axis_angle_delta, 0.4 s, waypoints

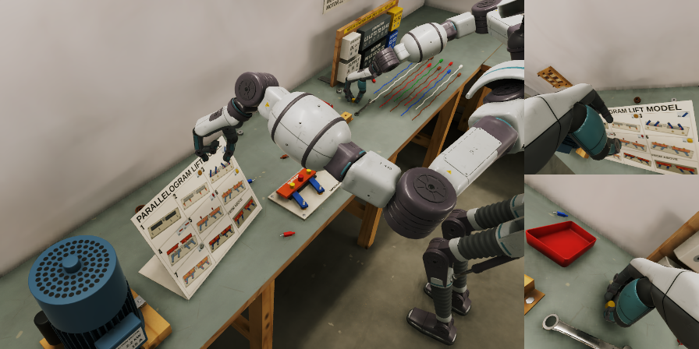R 741 -255 21, -1 1 -100, 100 -3 -1, 12, tips 21 39 154, 34 73 155, 9 71 155. L 661 738 344, 0 0 -100, -78 -63 0, 22, tips 21 -29 153, 22 -87 155, 9 -54 93. Base. Camera -4 1363 1085, 47 -58 -67, -78 -63 0

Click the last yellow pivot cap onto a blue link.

right position: 0.1 -0.1 -0.2; rotation: -0.83 -0.39 -0.40 0.2; gripper: 0.0; thumb: 0.0 0.8 -0.2; index: 0.0 -0.4 -0.1; middle: 0.0 -0.5 -0.2
left position: 0.1 0.0 0.0; rotation: 0.03 0.07 1.00 0.5; gripper: 2.2; thumb: 0.0 0.0 0.0; index: 0.0 0.0 0.0; middle: 0.0 0.0 0.0
base: 0.0 0.0 0.0
